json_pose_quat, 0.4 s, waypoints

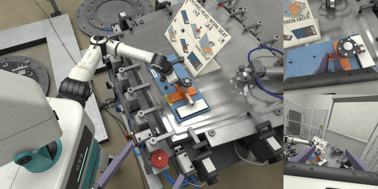R 359 3 481, 45 89 -7, 89 -44 13, 128. L 465 527 85, 47 22 -85, 41 -91 -1, 18. Base. Camera 357 -86 939, -9 51 -86, 99 13 -3
{"right": {"position": [0.359, 0.003, 0.481], "rotation": [0.318, -0.598, -0.421, -0.603], "gripper": 0.128}, "left": {"position": [0.465, 0.527, 0.085], "rotation": [0.059, -0.942, -0.199, -0.264], "gripper": 0.018}, "base": [0.000, 0.000, 0.000]}

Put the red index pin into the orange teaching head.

{"right": {"position": [0.359, 0.003, 0.482]}, "left": {"position": [0.465, 0.527, 0.061], "rotation": [0.061, -0.941, -0.203, -0.265], "gripper": 0.000}}
